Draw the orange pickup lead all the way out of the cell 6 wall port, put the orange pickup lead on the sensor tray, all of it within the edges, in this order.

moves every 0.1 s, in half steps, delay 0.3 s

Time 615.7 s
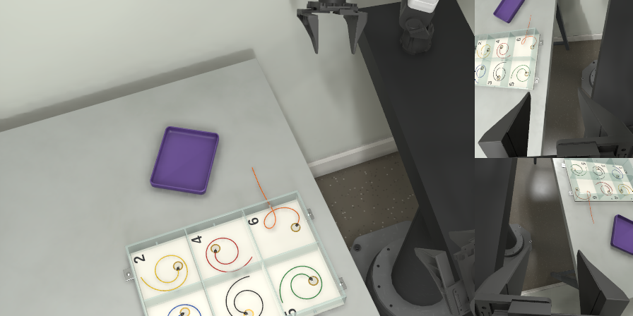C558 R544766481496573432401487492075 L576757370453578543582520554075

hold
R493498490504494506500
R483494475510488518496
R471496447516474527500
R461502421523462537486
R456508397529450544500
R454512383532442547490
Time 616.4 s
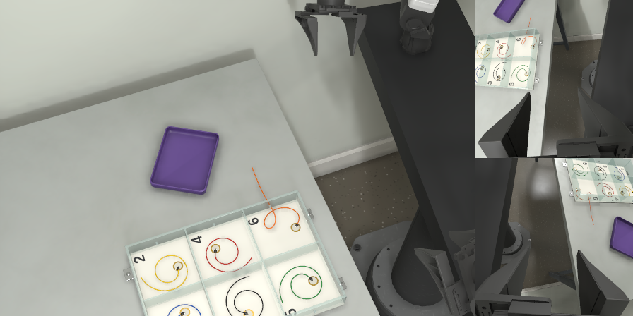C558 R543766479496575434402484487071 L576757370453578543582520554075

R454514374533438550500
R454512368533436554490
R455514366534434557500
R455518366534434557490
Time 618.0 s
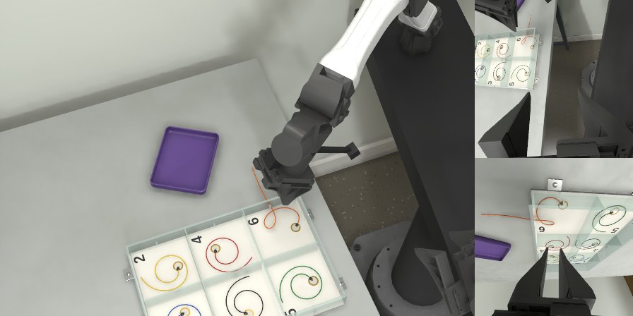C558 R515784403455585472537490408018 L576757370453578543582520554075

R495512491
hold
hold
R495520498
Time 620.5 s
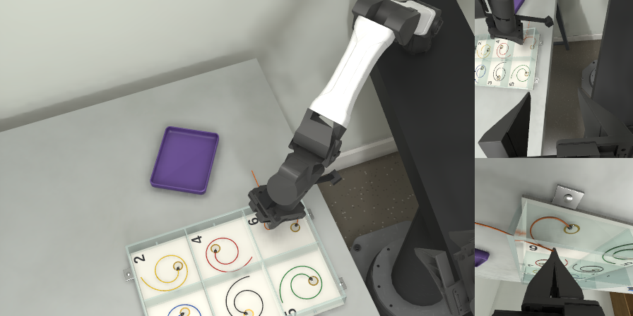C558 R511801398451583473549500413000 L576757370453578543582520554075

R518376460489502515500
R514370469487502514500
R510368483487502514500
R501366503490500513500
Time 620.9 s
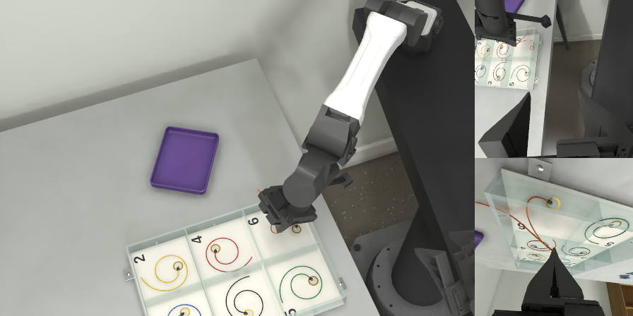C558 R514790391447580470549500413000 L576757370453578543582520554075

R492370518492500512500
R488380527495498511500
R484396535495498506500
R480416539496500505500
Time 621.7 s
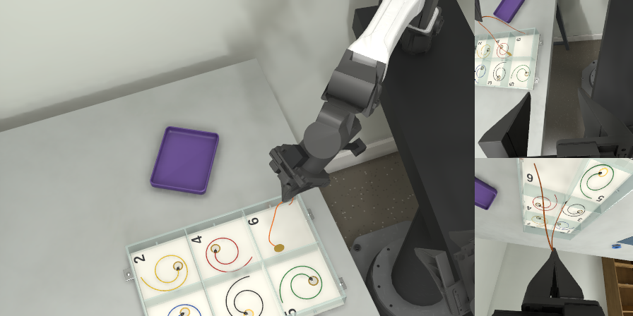C558 R514757393440572465549500413000 L576757370453578543582520554075

hold
hold
hold
hold
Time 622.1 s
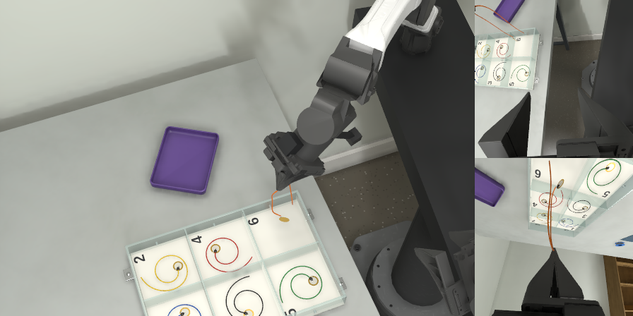C558 R512754395439572466549500413000 L576757370453578543582520554075

hold
hold
hold
hold
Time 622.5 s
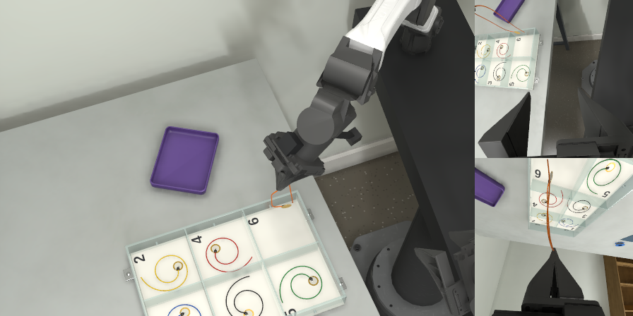C558 R512754395439572466549500413000 L576757370453578543582520554075

hold
hold
hold
hold
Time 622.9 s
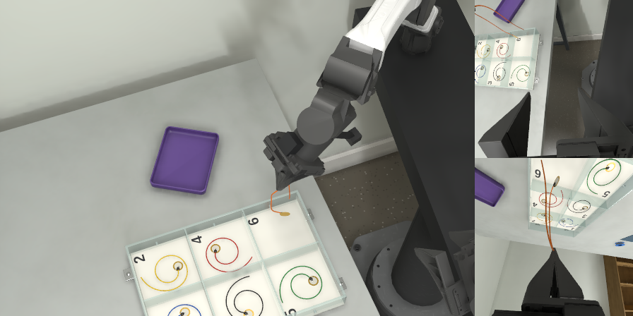C558 R512754395439572466549500413000 L576757370453578543582520554075

hold
hold
hold
hold
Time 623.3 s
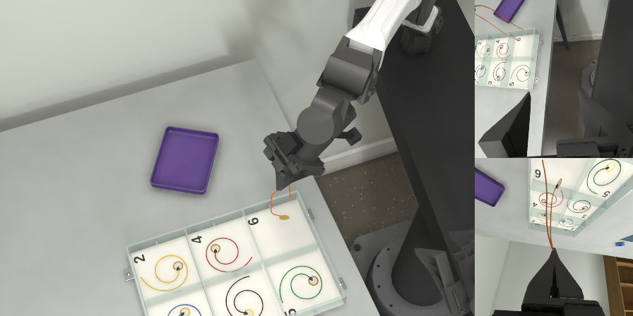C558 R512754395439572466549500413000 L576757370453578543582520554075

hold
R500474504
R499474506
R485480515497502503500
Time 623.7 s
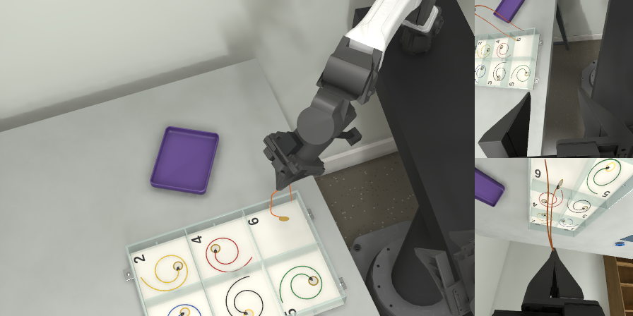C558 R512754395439572466549500413000 L576757370453578543582520554075

R466488526497504503500
R444494543498508504500
R426494557498512504500
R409496562498516504500
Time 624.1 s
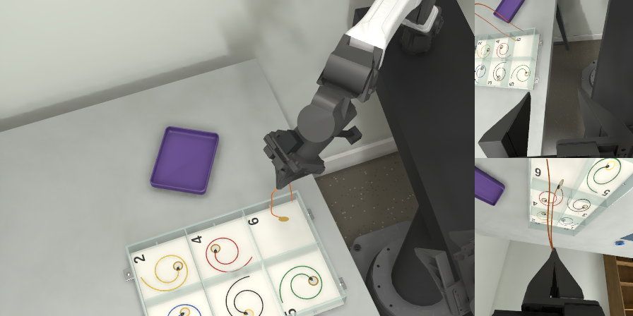C558 R511753395439571466548500413000 L576757370453578543582520554075

R396498565497518503500
R391502567496518505500
R390508565495518506500
R394518566498516505500
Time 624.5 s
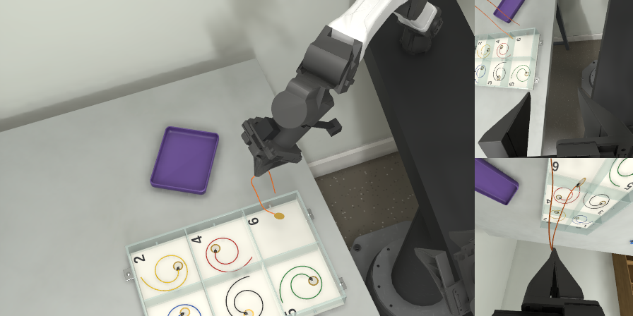C558 R500754404436571470542500409000 L576757370453578543582520554075

R395524567498516505500
R400528567498516504500
R403530564498516504500
R414528556498514504500
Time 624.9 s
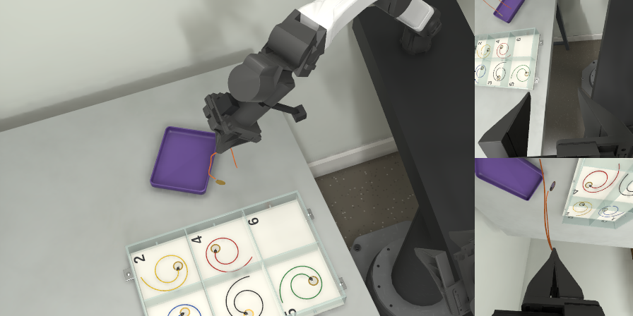C558 R483754416431568476532500405000 L576757370453578543582520554075

R426526548498512504500
R442522536498508504500
R456518524498506504500
R469512515
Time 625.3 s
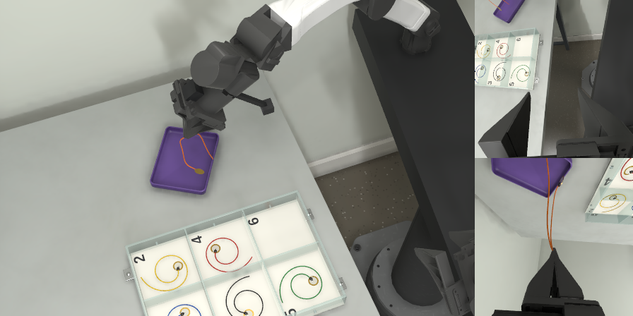C558 R468759426428567483523500403000 L576757370453578543582520554075

hold
hold
hold
hold
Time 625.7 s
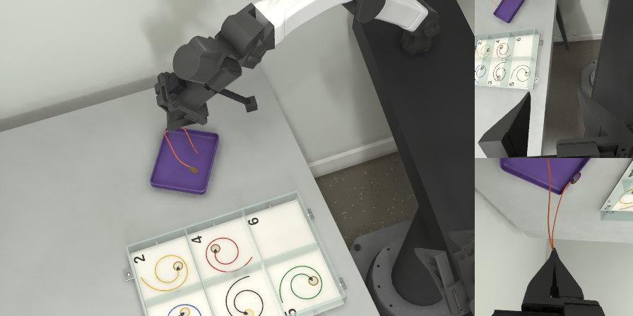C558 R461761432426566486519500402000 L576757370453578543582520554075

hold
hold
hold
hold
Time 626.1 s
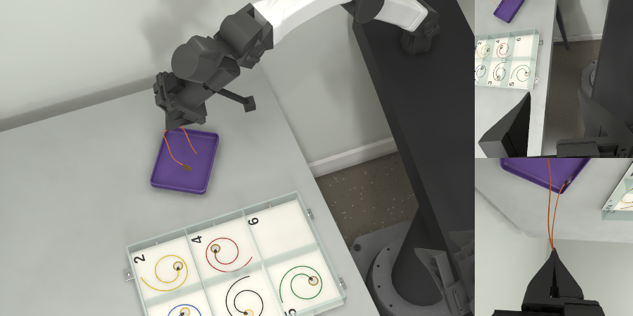C558 R461761432426566486519500402000 L576757370453578543582520554075

hold
hold
hold
hold
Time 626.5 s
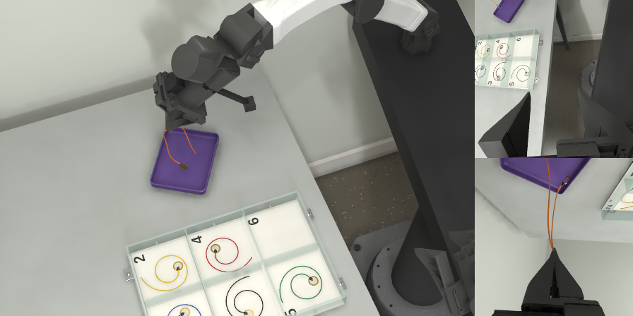C558 R461761432426566486519500402000 L576757370453578543582520554075

hold
hold
R495528502501506498500
R497548507502512496500
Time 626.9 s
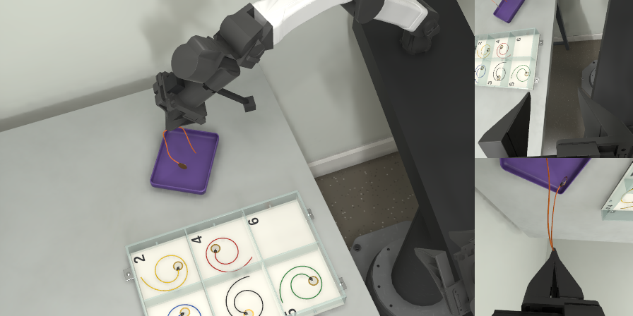C558 R461761432426566486519500402000 L576757370453578543582520554075

R495566520503518493500
R494576532502520490500
R496564542
R494550557499510493500
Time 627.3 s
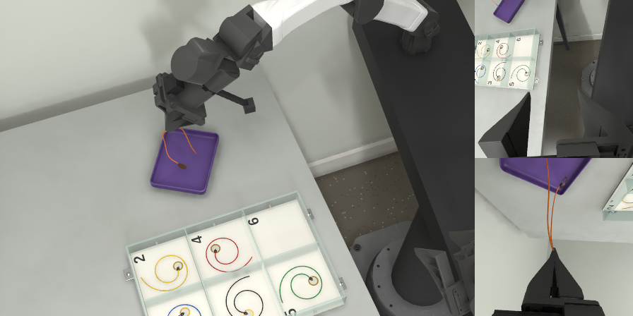C558 R461763432426566487516500401000 L576757370453578543582520554075

R498548569501506494500
R498542574499502493500
R498552569500500491500
R495564559500500489500
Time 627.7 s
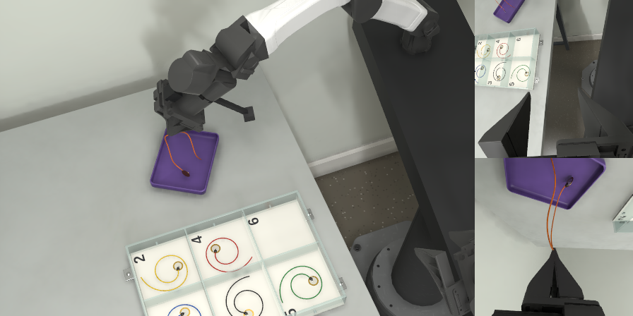C558 R460773438428570494509500400000 L576757370453578543582520554075

R497570547499500488500
R493572536499500488500
R489576524499500488500
R490582517501500487500
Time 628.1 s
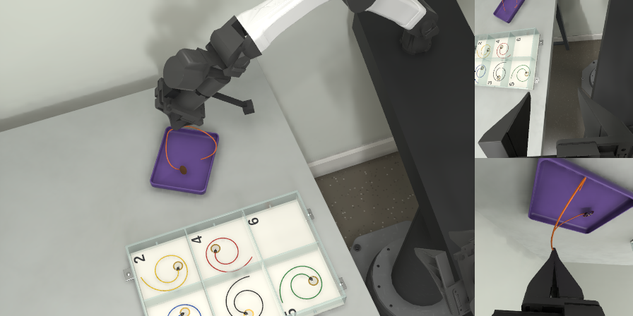C558 R460786450435576496507501400000 L576757370453578543582520554075

R494578513501498487500
R494564508500498489500
R493542506501500494500
R490524502499500497500
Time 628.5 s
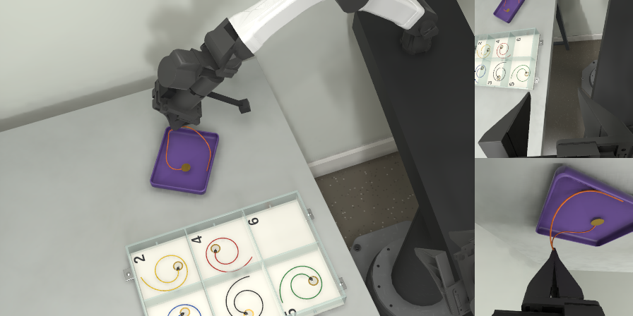C558 R459795454438578495507500400000 L576757370453578543582520554075

hold
hold
R495508502501500498500
hold
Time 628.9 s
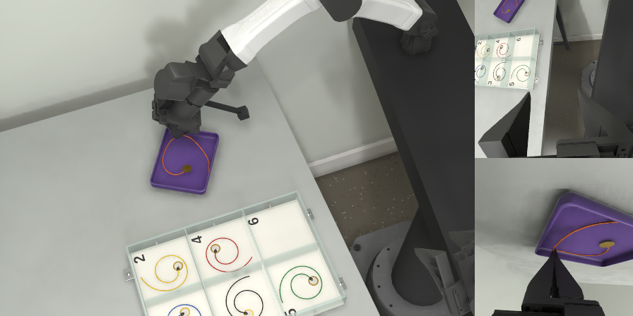C558 R459803455442582496507500400000 L576757370453578543582520554075

hold
hold
R502522505
R506532505502500496513
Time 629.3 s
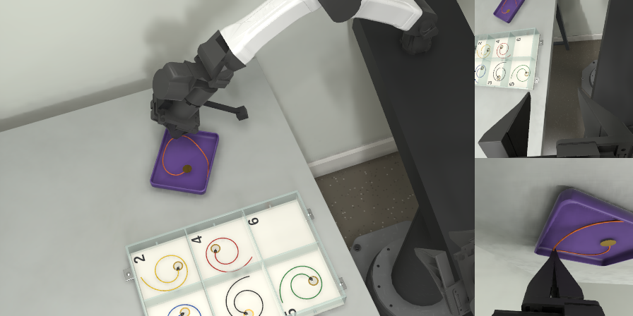C558 R458803455442581496507500400000 L576757370453578543582520554075

R506534505
hold
hold
R506520505
R502488505501500498500
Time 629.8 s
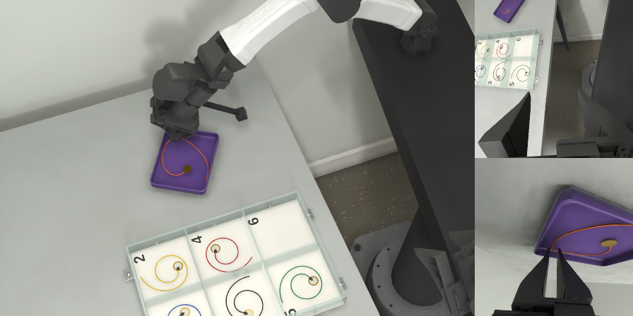C558 R458804455442581495507500400013 L576757370453578543582520554075

R501454507499500502512
R515432511500500500500
R529412518500500500527
R548396524
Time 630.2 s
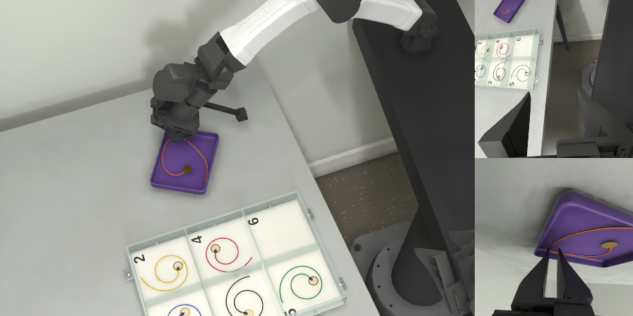C558 R458804455442581495507500400013 L576757370453578543582520554075

R562388528499500502521
R571398532
R572414535500500500508
R566438529
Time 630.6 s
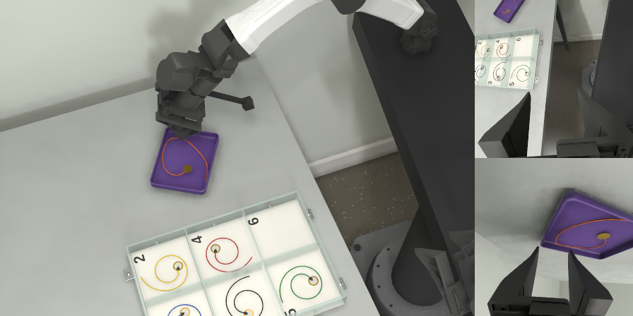C558 R463795457444583496507500400047 L576757370453578543582520554075

R552456521
R533474515
R520484509
hold
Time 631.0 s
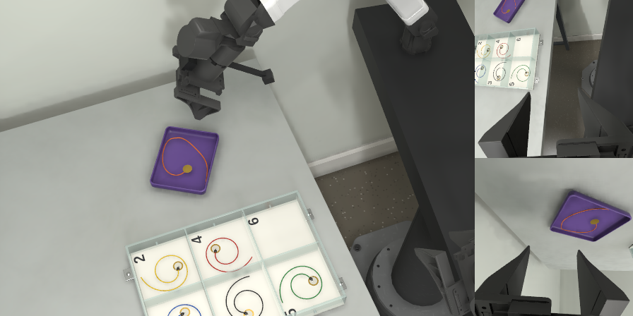C558 R473779461442582495507500400075 L576757370453578543582520554075

hold
hold
hold
hold
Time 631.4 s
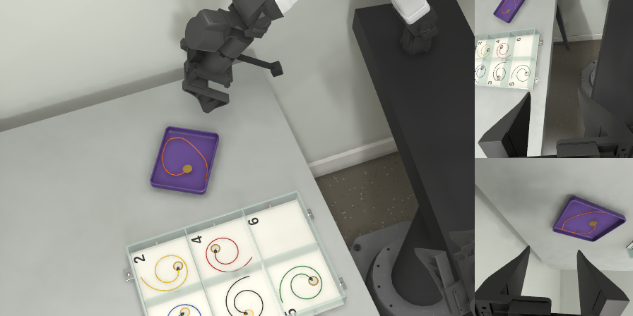C558 R477777463443582496507500400075 L576757370453578543582520554075

hold
hold
hold
hold
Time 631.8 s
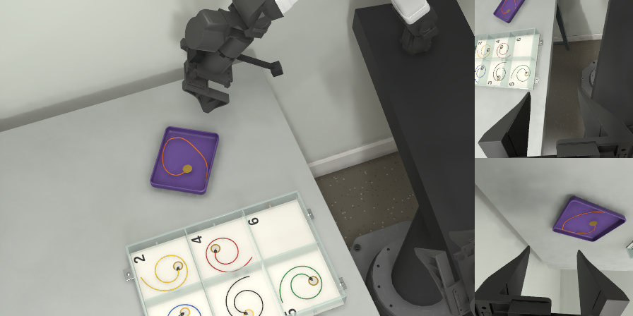C558 R477777463443582496507500400075 L576757370453578543582520554075

hold
hold
hold
hold
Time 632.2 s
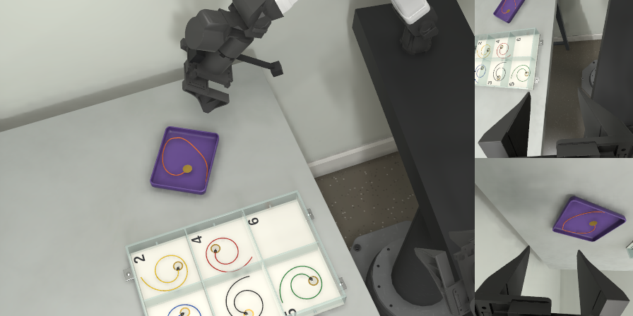C558 R477777463443582496507500400075 L576757370453578543582520554075

done
